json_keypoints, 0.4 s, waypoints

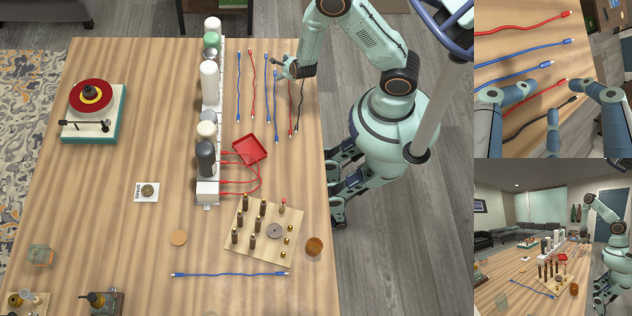R 319 -251 105, 15 -64 -75, -76 -57 33, 51, tips 0 -34 147, 29 17 146, -29 17 146. Base. Camera 505 965 1469, 1 -50 -87, -100 -1 0
{"arm": {"points": [300.3, -174.1, 194.7, 345.7, -231.0, 92.8, 292.0, -271.3, 116.3], "thumb": [0.0, -33.8, 146.7], "index": [29.2, 16.8, 146.5], "middle": [-28.8, 16.6, 146.3]}, "base": [0.0, 0.0, 0.000]}

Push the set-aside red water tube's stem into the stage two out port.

{"arm": {"points": [297.4, -212.0, 152.8, 327.4, -279.7, 51.8, 264.8, -305.1, 75.6], "index": [29.2, 17.4, 146.6], "middle": [-29.9, 17.4, 146.8]}, "base": [0.0, 0.3, 0.000]}
